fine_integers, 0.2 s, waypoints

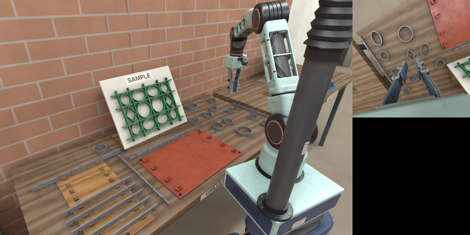R 545 -198 226, 0 -4 -100, -13 99 -4, 27. Base. Camera -333 542 650, 80 -37 -48, -42 -91 0
54458,-19752,22612,1988,-31299,696,2662,0,0,0

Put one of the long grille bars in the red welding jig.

55274,-24922,19712,2674,-31328,1114,2662,0,-1,0
